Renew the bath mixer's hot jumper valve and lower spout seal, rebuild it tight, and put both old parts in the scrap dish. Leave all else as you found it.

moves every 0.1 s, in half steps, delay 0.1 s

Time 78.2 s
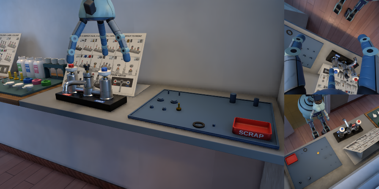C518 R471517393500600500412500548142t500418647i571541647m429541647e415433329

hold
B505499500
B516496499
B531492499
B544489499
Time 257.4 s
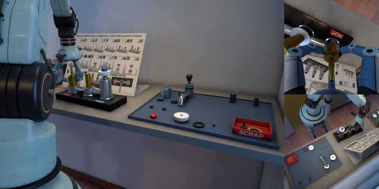C518 R423554468500600500413500550046t500469632i527516632m473515633e439446395

R500502500500398500500
R500500500500398500500
R500498500501398498500
R500500500501398498500
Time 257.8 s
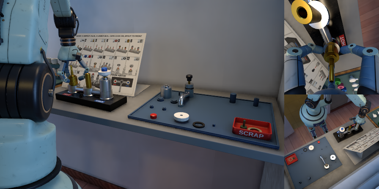C518 R423554468500600500406500465046t500469632i527516632m473515633e439446395

R500500500500398500500
R500500500500396500500
R500500500500398500500
R500500500500398500500
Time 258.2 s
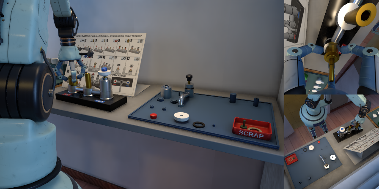C518 R423554468500600500449500414046t500469632i527516632m473515633e439446395

R500500500500404500500
R500500500500442500500
R500500500500480500500
hold
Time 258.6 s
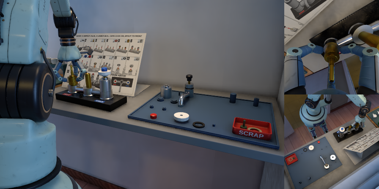C518 R423554468500600500502500400046t500469632i527516632m473515633e439446395

hold
Rt500503500i496497500m504498500
hold
Rm504498500
Rt500506500i496498500m504498500
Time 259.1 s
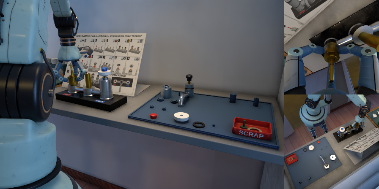C518 R423554468500600500502500400039t500472632i524513632m476514633e439446395

Ri496498500m504498500
Ri496498500m504498500
Rt500498500i500501500m502499500
Rt500503498i493496496m506496496
Rt500508495i487492491m513493491
Rt500509495i486492491m513492491
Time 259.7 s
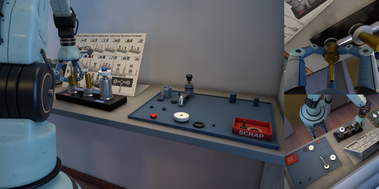C518 R423554468500600500502500400034t500475632i522513633m479512633e439446395

R500500500500506500500i488493493m512494493
R500498500500542500500
R500498500500582500500
R500498500500600500500i487494493m512493493
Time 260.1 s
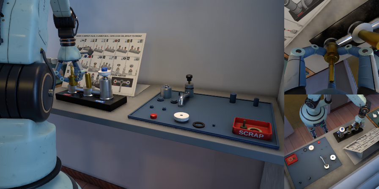C518 R423555468500600500489500401031t500476631i521511632m481512632e439446395

R500498500500604500500t500509495i485493491m513492491
R500498500500604500500t500510494i483492490m515491490
R501498498500602500500t500511494i483492489m515490489
R501498498500602500500
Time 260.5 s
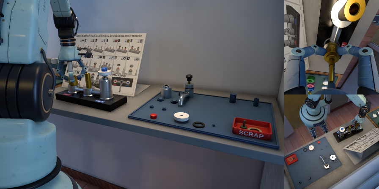C518 R423555468500600500422500437031t500476631i521511632m481512632e439446395

R501498498500602500500i483492489
R500498500500604500500
R500498500500602500500
R499498497500604500500
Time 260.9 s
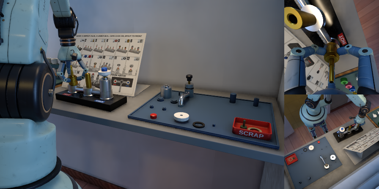C518 R423555468500600500400500510030t500476632i521511632m481511632e439446395

R499498497499604502500
R498498499499604502500
R498498499500602500500
R498498499500602500500
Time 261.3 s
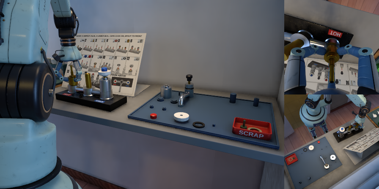C518 R423555468500600500436500577030t500476632i521511632m480511632e439446395

R498498499500604500500
R498498499500604500500
R498498499502604501500
R498498499502602501500
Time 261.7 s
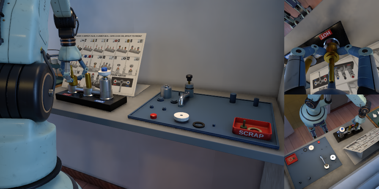C518 R423555468500600500519500598030t500476632i521511632m480511632e439446395

R498498499500602500500
R498498499500602500500
R498498499500604500500
R497498501500602500500
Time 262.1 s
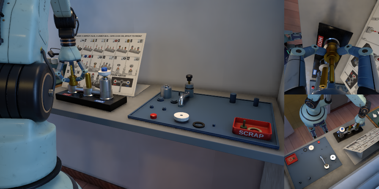C518 R423555468500600500577500564030t500477632i521511632m480512632e439446395

R499498502500604500500
R499498502501604498500
R499498502501604498500
R500498500500604500500
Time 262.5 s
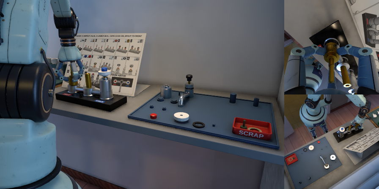C518 R423555468500600500600500491030t500477632i521511632m480511632e439446395

R500498500500604500500
R500498500500604500500
R500498500500596500500t500511493i482493489m515490490
R500498500500560500500
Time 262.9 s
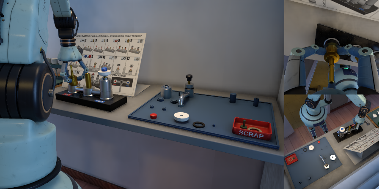C518 R423555468500600500564500424030t500477632i521511632m481512632e439446395

R500498500500520500500
Rt500510494i484494491m513491491
Rt500507496i487496494m510493494
hold
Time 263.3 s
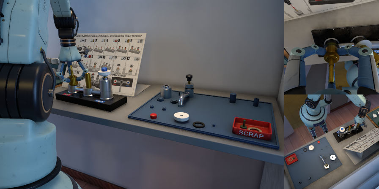C518 R423555468500600500542500409031t500477632i520512632m480511632e439446395

hold
Ri488495493
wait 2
Rt500504498i493497497m506496497
R500498500500498500500t500501500i499500500m501500500
Rt500498500i502501500m498501500
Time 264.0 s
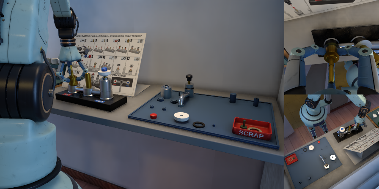C518 R423555468500600500542500409031t500476632i520512632m480511632e439446395

R500498500500490500500t500496500i503502500m497502500
R500500500500454500500t500493500i505503499m494504499
R500500500500418500500t500493500i506503500m494504500
R500500500500402500500t500496500i504502500m496502500
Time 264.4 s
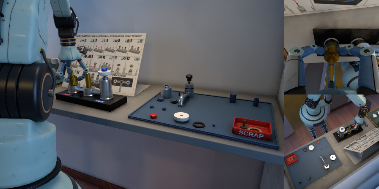C518 R423554468500600500556500417038t500472632i523514632m477513632e439446395

R500500500500396500500t500499500m499501500
R500500500500396500500
R500500500500398500500
R500500500500398500500
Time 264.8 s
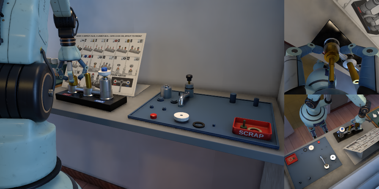C518 R423554468500600500598500479047t500468632i527516632m473516632e439446395

R500500500500398500500
R500500500500398500500
R500500500500398500500
R500500500500398500500
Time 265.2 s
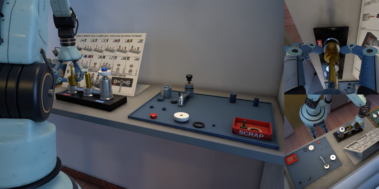C518 R423554468500600500578500562047t500469632i527516632m473516632e439446395

R500500500500398500500
R500500500500398500500
R500500500500398500500
R500500500500398500500
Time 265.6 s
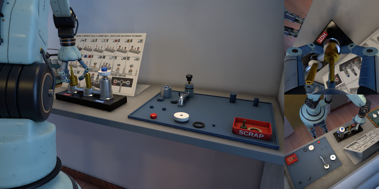C518 R423554468500600500522500598047t500469632i527516632m473516632e439446395

R500500500500398500500
R500500500500398500500
R500500500500398500500
R500500500500398500500
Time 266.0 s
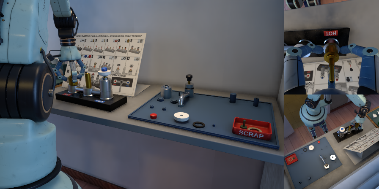C518 R423554468500600500439500579047t500469632i527516632m473516632e439446395

R500500500498398499500
R500500500500398500500
R500500500500398500500
R500500500500398500500
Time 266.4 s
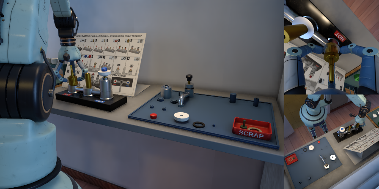C518 R423555468500600500403500523047t500469632i527516632m473516632e439446395

R500500500500398500500
R500500500500398500500
R500500500500398500500
R500500500500398500500
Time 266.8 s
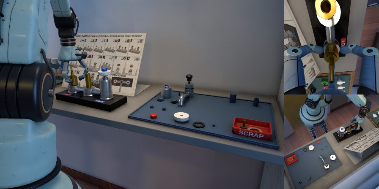C518 R423554468500600500414500448047t500469632i527516632m473516632e439446395

R500500500502398501500
R500500500502398501500
R500500500500404500500
R500500500500442500500
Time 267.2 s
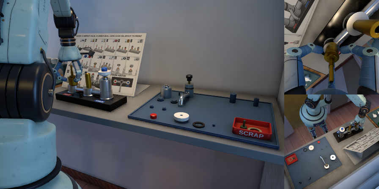C518 R423554468500600500485500401047t500469632i527516632m473516632e439446395

R500500500500480500500
hold
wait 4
R500502500
hold
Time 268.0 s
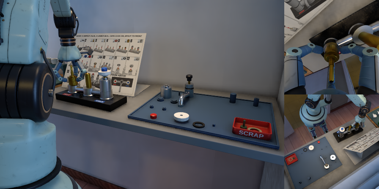C518 R423555468500600500502500400047t500469632i527516632m473516632e439446395

hold
hold
Rt500504500i496498500m504498500
hold
Ri496498500m504498500
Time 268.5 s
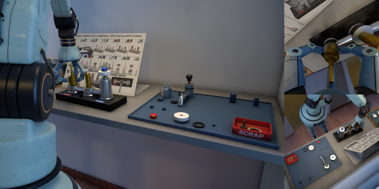C518 R423555468500600500502500400043t500470632i526515632m475515632e439446395

Rt500505500i496497500m504497500
Rt500505500i496497500m504497500
Ri496497500m504497500
Rt500501499i496498498m504498498
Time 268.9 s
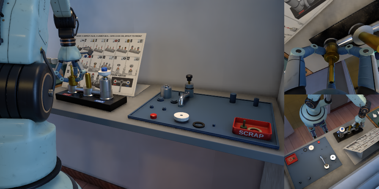C518 R423555468500600500502500400033t500475633i521513633m479512633e439446395

Rt500508495i487493492m513493492
Rt500515491i479488484m521488484
Rt500517490i477487482m523487482
R500498500500522500500i478487483
R500498500500562500500m522487483
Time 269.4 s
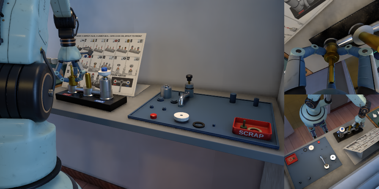C518 R423555468500600500499500400031t500476632i521512632m480512632e439446395

R500498500500590500500m521487483
R500500500500600500500i477488482
R500500500500598500500
R501500498500600500500
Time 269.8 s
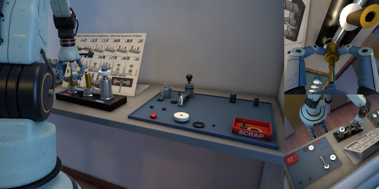C518 R423555468500600500438500422031t500476632i521511632m481512632e439446395

R501500498500600500500
R501500498499600502500
R501500498499600502500
R501500498500600500500
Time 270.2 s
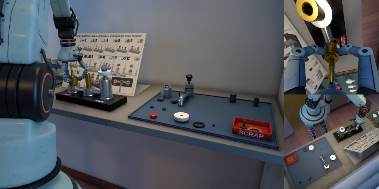C518 R423555468500600500401500485031t500476632i521511632m481512632e439446395

R499500497500600500500
R499498497499600502500
R499500497499600502500
R499500497500600500500
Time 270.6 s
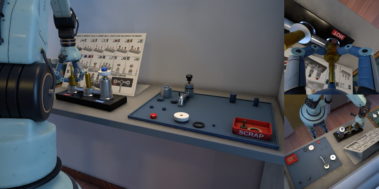C518 R423555468500600500418500558031t500476632i521511632m481512632e439446395

R499498497500600500500
R498500499500600500500
R498500499500600500500m520486483
R498500499502600501500
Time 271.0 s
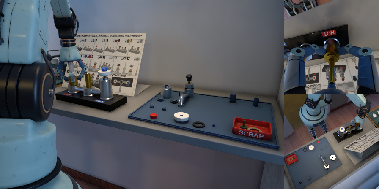C518 R423555468500600500480500598031t500476632i521511632m481512632e439446395

R498500499502600501500
R498500499500600500500
R498500499500600500500
R497498501500600500500
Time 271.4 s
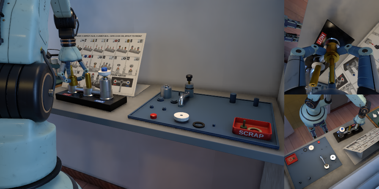C518 R424555468500600500553500585031t500476632i522510632m482513632e439446395

R497498501500578500500i475491482m518484483
R497498501500538500500
Ri474493482m517481483
hold
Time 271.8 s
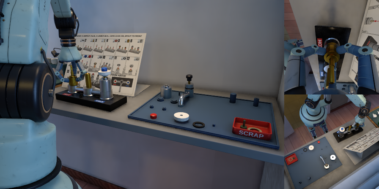C518 R423555468500600499584501554031t500476632i523508632m483515632e439446395

hold
Rt500508495i486495492m510491492
R497496501t500500499i499500500m501500500
Rt500498500i502501500m498501500
R497494501t500495500i504502500m496502500
R500486500t500491502i508506504m490504503
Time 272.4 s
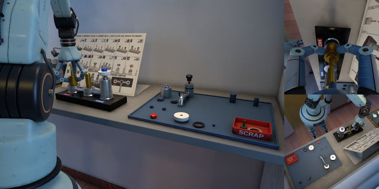C518 R423555468500600499584500554035t500475632i524509632m482517633e439446395

R500472500t500489505i508508506m486504506
R500454500t500493504i506507505m488502505
R500438500t500497503i502505503m494499503
R500428500i500503501
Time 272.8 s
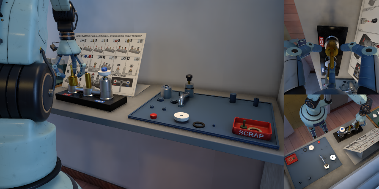C518 R423547468500600500584500554056t500464636i532516637m469520638e439445393

R503428499
R520442498500496500500
R544462496500488500500
R570480495500480500500t500499501
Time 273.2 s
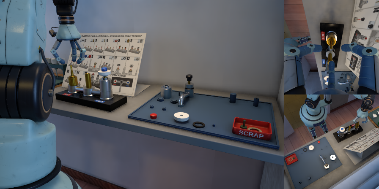C518 R426533468500600500583500556056t500465637i532518638m468519638e440442387

R590494492500476500500
R597504492500472500500
R600510491499468497500
R602512492499466497500
